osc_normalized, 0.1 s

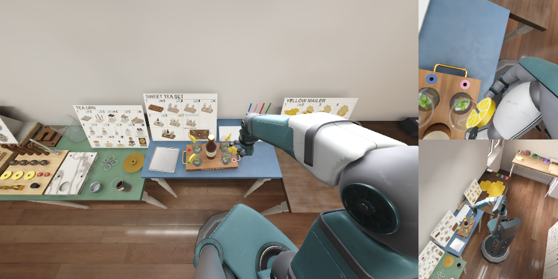R 308 359 191, -18 57 -80, 24 -76 -60, 33, tips 15 11 124, 15 75 126, 7 44 71. Base. Head 44 57. Camera -10 222 792, 38 38 -84, 70 -71 0

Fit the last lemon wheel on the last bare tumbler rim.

[-0.013, -0.006, -0.028, -0.001, 0.000, -0.102, 0.63, 0.000, 0.000, 0.000, 0.000, 0.000, 0.000, 0.000, 0.000, 0.000, 0.000, 0.000, 0.000, 0.000, 0.000]
